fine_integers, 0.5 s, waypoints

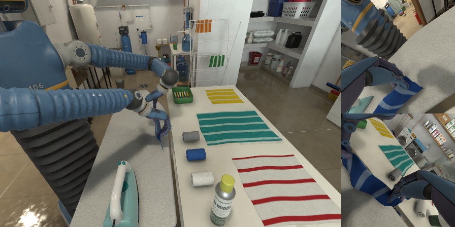R 557 315 993, 2 2 -100, 55 83 3, 2, tips 20 32 144, 23 51 142, 6 49 141, -10 46 136. L 411 427 992, 1 1 -100, 71 71 2, 2, tips 20 -33 144, 23 -51 142, 6 -49 141, -10 -47 135. Camera 1014 -113 1514, -55 62 -55, 76 65 -3
55738,31507,99256,9068,29979,367,246,1976,3222,14400,2329,5085,14181,592,4851,14130,-994,4645,13584,41061,42693,99168,11997,28941,225,230,1980,-3280,14393,2333,-5146,14245,602,-4874,14142,-1023,-4691,13519

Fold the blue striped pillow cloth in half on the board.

58222,33772,100551,9867,29719,523,0,2017,3565,14388,2233,4656,13997,583,4651,14021,-991,4629,13575,44571,46424,100611,12977,28491,369,0,2034,-3570,14361,2278,-4616,13993,590,-4631,14011,-990,-4678,13489
